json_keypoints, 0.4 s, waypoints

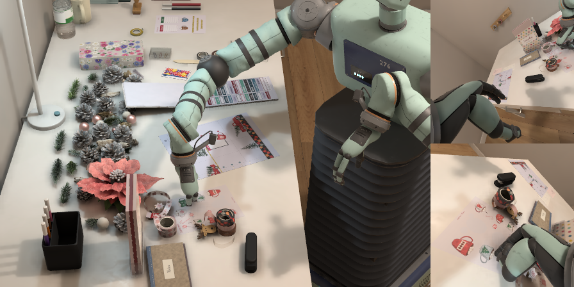R 603 -186 12, -24 -20 -95, 61 73 -31, 0, tips 18 37 67, 14 41 104, 5 37 63. L 462 168 241, 0 0 -100, -100 0 0, 57, tips 12 -4 104, 18 -74 105, 3 -74 105. Camera 1504 784 1300, -55 -54 -64, -70 71 0
{"right": {"points": [631.8, -162.2, 125.7, 597.1, -193.8, 14.8, 609.2, -179.1, 8.7], "thumb": [17.7, 37.0, 67.4], "index": [14.4, 40.8, 104.5], "middle": [5.2, 36.8, 62.6]}, "left": {"points": [462.1, 167.4, 360.7, 423.2, 167.5, 240.8, 500.5, 167.6, 240.7], "thumb": [12.4, -4.0, 104.2], "index": [17.9, -73.9, 105.2], "middle": [3.5, -73.9, 105.1]}}

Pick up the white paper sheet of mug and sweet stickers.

{"right": {"points": [610.0, -152.6, 124.1, 575.1, -184.2, 13.2, 587.3, -169.6, 7.1], "thumb": [17.8, 37.4, 67.6], "index": [14.3, 43.6, 105.6], "middle": [5.2, 36.6, 62.8]}, "left": {"points": [462.3, 167.3, 360.7, 423.6, 167.5, 240.7, 500.7, 167.5, 240.6], "thumb": [12.6, -4.0, 104.0], "index": [17.5, -73.1, 105.1], "middle": [3.5, -74.3, 104.9]}}
